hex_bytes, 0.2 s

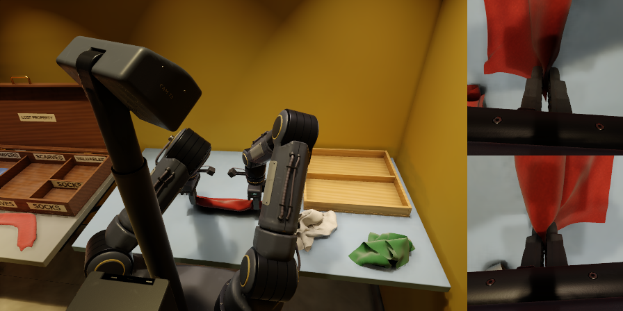R 33 797 835, 0 100 0, 17 0 99, 3. L -211 796 880, 0 100 0, -17 0 -99, 6. Base. Camera 1634, -4 56 83, 100 7 0

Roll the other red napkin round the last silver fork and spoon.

800800800800800800F76800800800800800800F3F800800800
